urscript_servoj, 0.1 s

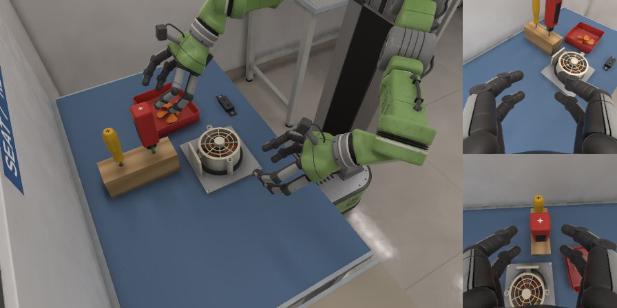R joints -34 18 56 37 1 -88 150, 689 88 250, 69 -2 -72, -3 -100 0, 64, tips 19 -40 146, 18 40 146, -18 40 146, -18 -40 146. L joints 40 -9 71 43 92 -118 53, 559 337 200, 54 -58 -61, -73 -68 0, 49, tips 19 33 147, 18 -32 146, -18 -32 146, -18 33 147. Torso joints 744. Base. Camera 818 650 747, -30 -54 -79, -88 48 1
servoj([-0.5877, 0.3068, 0.9830, 0.6428, 0.0220, -1.5374, 2.6183]) # right
rq_move(125) # right
set_thumb([0.019, -0.040, 0.146]) # right
set_index([0.018, 0.040, 0.146]) # right
set_middle([-0.018, 0.040, 0.146]) # right
set_ring([-0.018, -0.040, 0.146]) # right
servoj([0.6922, -0.1578, 1.2334, 0.7442, 1.6110, -2.0633, 0.9290]) # left
rq_move(156) # left
set_thumb([0.019, 0.033, 0.147]) # left
set_index([0.018, -0.032, 0.146]) # left
set_middle([-0.018, -0.032, 0.146]) # left
set_ring([-0.018, 0.033, 0.147]) # left
set_torso([0.744])
set_base([0.000, 0.000, 0.0000])

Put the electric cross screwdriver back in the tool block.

servoj([-0.6063, 0.2789, 1.0645, 0.6643, 0.0608, -1.6448, 2.6452]) # right
rq_move(124) # right
set_thumb([0.019, -0.041, 0.146]) # right
set_index([0.018, 0.041, 0.146]) # right
set_ring([-0.018, -0.041, 0.146]) # right
servoj([0.6913, -0.1566, 1.2321, 0.7439, 1.6089, -2.0614, 0.9284]) # left
rq_move(154) # left
set_index([0.018, -0.033, 0.146]) # left
set_ring([-0.018, 0.032, 0.146]) # left
set_base([0.000, 0.000, -0.0003])
